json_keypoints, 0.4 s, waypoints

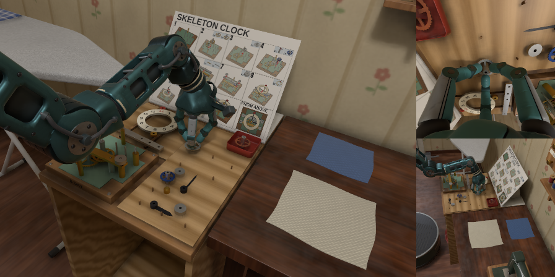R 582 132 801, 0 0 -100, -96 27 0, 17, tips 0 -17 152, 15 8 152, -14 8 152. Base. Camera 169 -356 1263, 56 59 -58, 76 -64 9
{"arm": {"points": [582.1, 131.9, 921.4, 599.9, 127.0, 801.4, 564.1, 137.2, 801.5], "thumb": [0.0, -17.2, 151.9], "index": [14.5, 8.4, 152.5], "middle": [-14.5, 8.4, 152.3]}, "base": [0.0, 0.0, 0.000]}

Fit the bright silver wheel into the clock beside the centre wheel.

{"arm": {"points": [581.9, 132.1, 920.9, 596.3, 128.3, 800.9, 567.8, 136.4, 800.9], "thumb": [0.0, -13.2, 151.9], "index": [10.5, 6.4, 152.5], "middle": [-10.5, 6.3, 152.3]}, "base": [-0.1, 0.0, 0.000]}
